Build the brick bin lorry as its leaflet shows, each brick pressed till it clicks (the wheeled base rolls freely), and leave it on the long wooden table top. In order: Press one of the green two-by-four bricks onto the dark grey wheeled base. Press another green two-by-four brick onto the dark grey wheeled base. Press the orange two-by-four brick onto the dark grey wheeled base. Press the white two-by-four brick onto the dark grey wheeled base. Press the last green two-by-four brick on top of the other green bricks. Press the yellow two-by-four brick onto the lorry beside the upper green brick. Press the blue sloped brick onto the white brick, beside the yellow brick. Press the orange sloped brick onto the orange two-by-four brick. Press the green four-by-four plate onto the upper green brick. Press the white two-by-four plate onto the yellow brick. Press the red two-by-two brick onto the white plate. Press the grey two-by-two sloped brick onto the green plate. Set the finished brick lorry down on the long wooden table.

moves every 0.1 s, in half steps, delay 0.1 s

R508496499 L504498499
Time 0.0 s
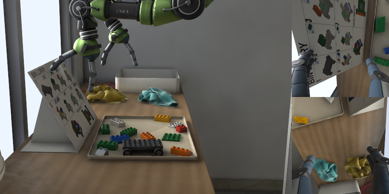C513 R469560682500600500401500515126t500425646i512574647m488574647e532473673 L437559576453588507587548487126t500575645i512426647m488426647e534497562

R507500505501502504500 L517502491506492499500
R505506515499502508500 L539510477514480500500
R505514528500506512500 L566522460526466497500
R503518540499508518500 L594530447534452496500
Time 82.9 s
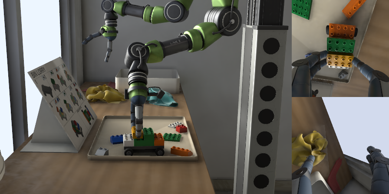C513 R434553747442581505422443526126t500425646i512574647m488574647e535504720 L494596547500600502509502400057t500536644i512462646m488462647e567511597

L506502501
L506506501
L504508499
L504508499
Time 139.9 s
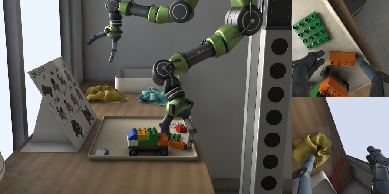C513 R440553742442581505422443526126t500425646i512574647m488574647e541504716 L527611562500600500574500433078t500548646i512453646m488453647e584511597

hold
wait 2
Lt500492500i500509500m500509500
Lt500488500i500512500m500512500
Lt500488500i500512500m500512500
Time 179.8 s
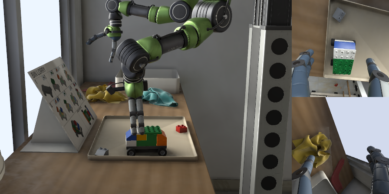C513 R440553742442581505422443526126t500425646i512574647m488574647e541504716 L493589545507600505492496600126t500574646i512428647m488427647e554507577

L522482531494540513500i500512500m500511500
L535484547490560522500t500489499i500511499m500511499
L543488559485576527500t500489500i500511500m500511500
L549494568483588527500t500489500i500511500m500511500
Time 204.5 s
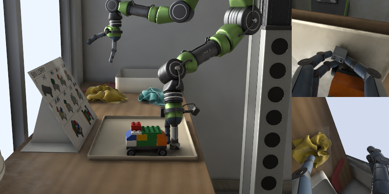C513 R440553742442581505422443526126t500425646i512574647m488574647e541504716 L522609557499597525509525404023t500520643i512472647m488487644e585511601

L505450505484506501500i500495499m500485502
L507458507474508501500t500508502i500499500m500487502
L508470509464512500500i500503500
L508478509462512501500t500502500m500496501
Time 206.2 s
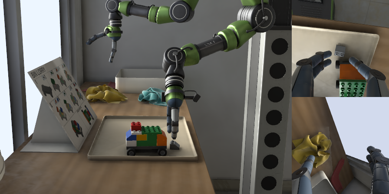C513 R440553742442581505422443526126t500425646i512574647m488574647e541504716 L523601558500600500501500400044t500531645i512470647m488470647e597508602

hold
L496500501 B498500500
L490500500 B494500500
L482500499 B491500500
L478498500 B488500500
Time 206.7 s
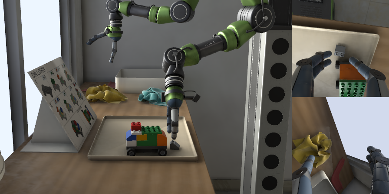C513 R442553742442581505422443526126t500425646i512574647m488574647e543504716 L523601558500600500501500400044t500531645i512470647m488470647e598509601

L474498501 B487500500
L471498499 B488500500
L473500499 B491500500
L480500500 B494500500
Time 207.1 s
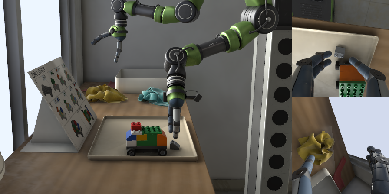C513 R448553742442581505422442526126t500425646i512574647m488574647e548504716 L524601558500600500501500400044t500531645i512470647m488470647e599510599

hold
hold
L500500500
hold
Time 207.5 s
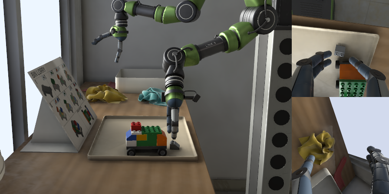C513 R447553742442581505422443526126t500425646i512574647m488574647e548504716 L523601558500600500501500400044t500531645i512470647m488470647e598510599

hold
hold
hold
hold
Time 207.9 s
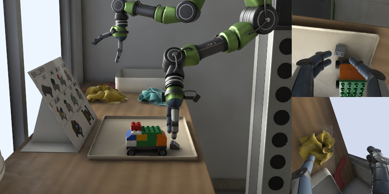C513 R448553742442581505422443526126t500425646i512574647m488574647e548504716 L523601558500600500501500400044t500531645i512470647m488470647e598510599

hold
L502504502500508500500t500501500i500499500m500499500
L502508502500514500500
L505516503500522500500
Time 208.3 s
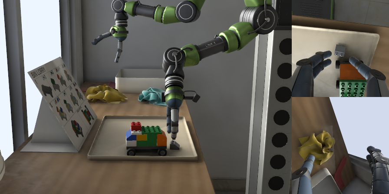C513 R447553742442581505422443526126t500425646i512574647m488574647e548504716 L523601558500600500498500400044t500531645i512470647m488470647e599510599

L505524503498524500500
L505534503498520500500
L502540502
L500538502
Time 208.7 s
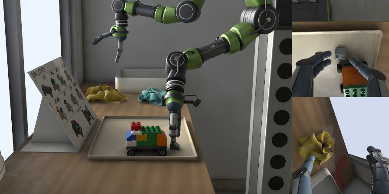C513 R448553742442581505422443526126t500425646i512574647m488574647e548504716 L523606559500600500487500401045t500532645i512469647m488470647e598510599

L500532500
hold
hold
L502502500
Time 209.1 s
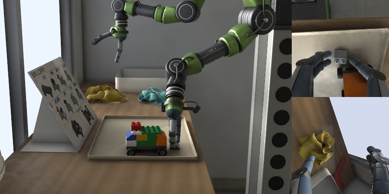C513 R448553742442581505422443526126t500425646i512574647m488574647e548504716 L523610559500600500486500401045t500532645i512469647m488470647e597510598

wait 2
Lt500492500i500509500m500509500
Lt500488500i500513500m500512500
Lt500488500i500513500m500512500
Lt500494500i500504500m500504500
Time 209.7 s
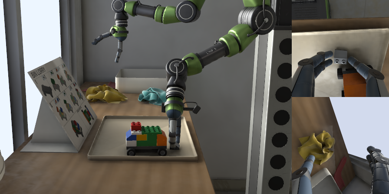C513 R448553742442581505422443526126t500425646i512574647m488574647e548504716 L523610559500600500486500401029t500524646i512478647m488477647e597510598

Lt500489495i500509496m500509496
Lt500476489i500519492m500518493
Lt500468483i500526488m500525489
Lt500470484
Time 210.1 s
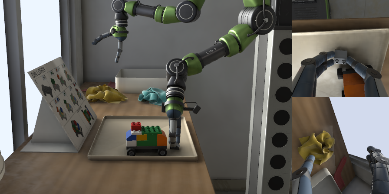C513 R448553742442581505422443526126t500425646i512574647m488574647e548504716 L523610559500600500486500401026t500521645i512479647m488479646e597510598

Lt500470485i500527489m500527489
L502496500i500528488
L502486500
L502468500
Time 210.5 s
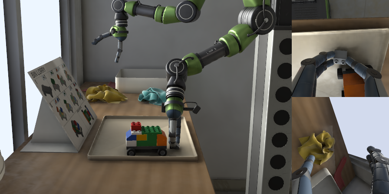C513 R448553742442581505422443526126t500425646i512574647m488574647e548504716 L523610559500600500486500401025t500520644i512478647m488478646e597510598

L500452500
L502438500
L500424498
L497408496502498500500
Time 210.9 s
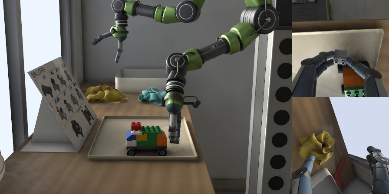C513 R448553742442581505422443526126t500425646i512574647m488574647e548504716 L523603559500600500486499401025t500520644i512478647m488478646e601509600

L479406487504494499500
L453422474506484499500
L426448460508476501500
L410474451508472501500
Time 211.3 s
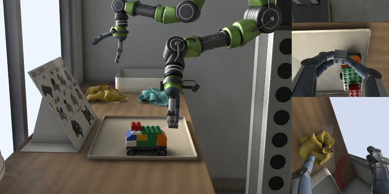C513 R448553743442581505422443526126t500425646i512574647m488574647e548504716 L519589557500600501491501400025t500520644i512479647m488478646e598510599

L412490451508472501500
L426498458508476499500
L448498471
L473498483502490500500
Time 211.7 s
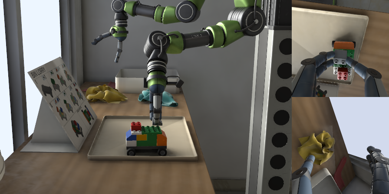C513 R447553742442581505422443526126t500425646i512574647m488574647e548504716 L506587550500600506505506400025t500520644i512479647m488478646e582511594

hold
hold
hold
hold
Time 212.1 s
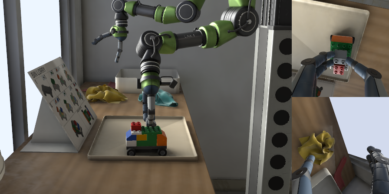C513 R448553742442581505422443526126t500425646i512574647m488574647e548504716 L503587548499600506508506401025t500520644i512479647m488478646e580511593

hold
hold
L502506502
L502512502500502502500
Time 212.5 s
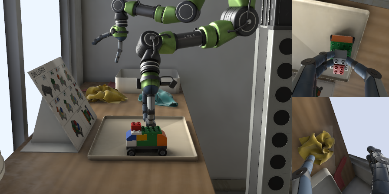C513 R448553742442581505422443526126t500425646i512574647m488574647e548504716 L503587548499600506508506401025t500520644i512479647m488478646e580511593

L502514502
L502512502
L502510500
L502508500t500472487m500528488
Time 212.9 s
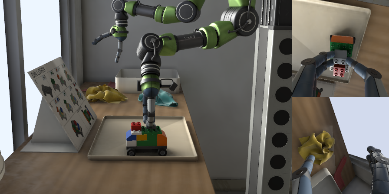C513 R448553742442581505422443526126t500425646i512574647m488574647e548504716 L503590548499600506507507400025t500520644i512479647m488478646e580511593

L502508500
L502506500
L502506500
hold
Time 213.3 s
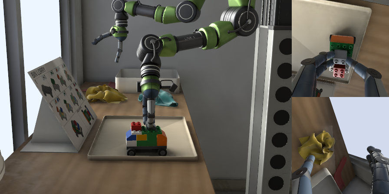C513 R448553743442581505422443526126t500425646i512574647m488574647e548504716 L503590548499600506508506400025t500520644i512478647m488479646e580511593

hold
hold
hold
hold
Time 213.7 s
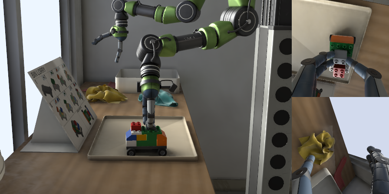C513 R448553743442581505422443526126t500425646i512574647m488574647e548504716 L503590548499600506508506400025t500520644i512478647m488479646e580511593

hold
L504498499
L504492499
L504490499498500502500
L504492499499498504500
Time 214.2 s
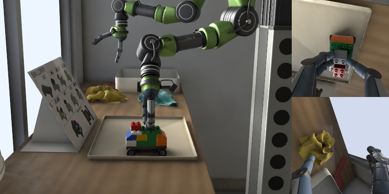C513 R448553742442581505422443526126t500425646i512574647m488574647e548504716 L503590548499600506507506400025t500520644i512479647m488479646e580511593

hold
hold
L502502502500500502500
L502506500
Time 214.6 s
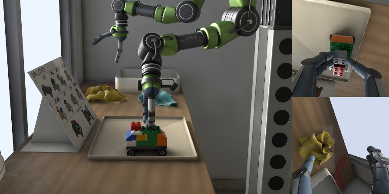C513 R448553742442581505422443526126t500425646i512574647m488574647e548504716 L503589548497600506508506401025t500520644i512479647m488479646e581511594

L502508500
L502508500
L502508500
hold
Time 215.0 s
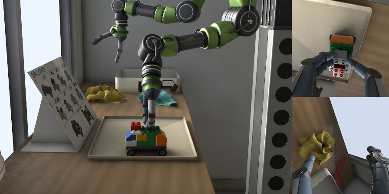C513 R448553742442581505422443526126t500425646i512574647m488574647e548504716 L503590548497600506508506401025t500520644i512479647m488479646e581511594

L502506500
hold
hold
hold
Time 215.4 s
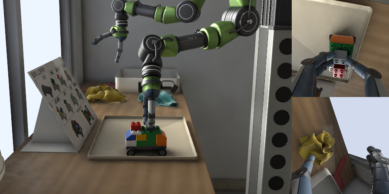C513 R448553743442581505422443526126t500425646i512574647m488574647e548504716 L503590548496600506508506400025t500520644i512479647m488479646e581511593

hold
hold
L504496501
L504490501
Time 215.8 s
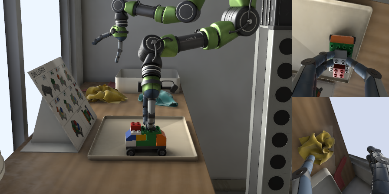C513 R448553743442581505422443526126t500425646i512574647m488574647e548504716 L503590548496600506508506400025t500520644i512479647m488479646e581511593

hold
L500490500
hold
L500496500
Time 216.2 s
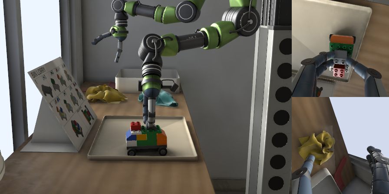C513 R448553742442581505422443526126t500425646i512574647m488574647e548504716 L503589548497600506508506401025t500520644i512479647m488479646e582511594

L500500500
L502504500
L502508500
L502508500
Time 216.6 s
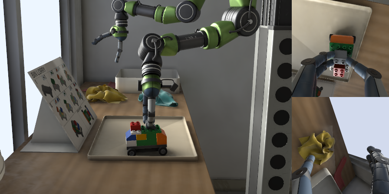C513 R448553742442581505422443526126t500425646i512574647m488574647e548504716 L503590548497600506508506401025t500520644i512479647m488479646e581511594

L502508500
L502508500
hold
hold
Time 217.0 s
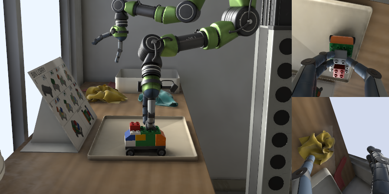C513 R448553743442581505422443526126t500425646i512574647m488574647e548504716 L503590548496600506508506400025t500520644i512479647m488479646e581511593

hold
hold
Lt500473488i500529487m500528487
L504506499
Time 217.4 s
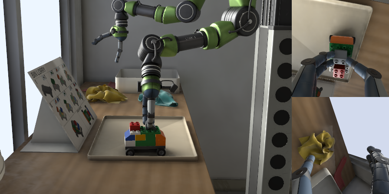C513 R448553743442581505422443526126t500425646i512574647m488574647e548504716 L503590548496600506508506400025t500520644i512479647m488479646e581511593

L504502499
L504496499
L504494499
L502492500
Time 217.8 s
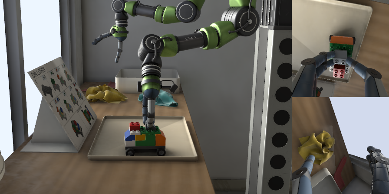C513 R448553743442581505422443526126t500425646i512574647m488574647e548504716 L503590548497600506508506401025t500521644i512479646m488479646e581511593

L498492500
L496494501500498502500
hold
hold
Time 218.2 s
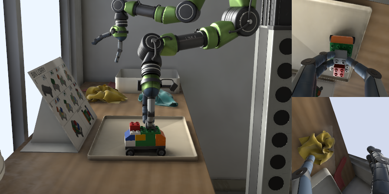C513 R448553742442581505422443526126t500425646i512574647m488574647e548504716 L502589548496600506508506401025t500521644i512479646m488479646e581511593

hold
L502500500498500500500
hold
L502502500498502500500
L500504500
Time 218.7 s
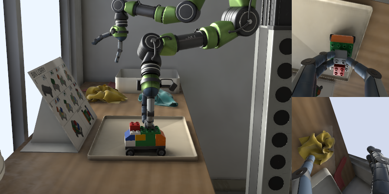C513 R448553742442581505422443526126t500425646i512574647m488574647e548504716 L502589548496600505509506401025t500521644i512479646m488479646e581511593

L500506500
L500508500
L502506500
L502508500
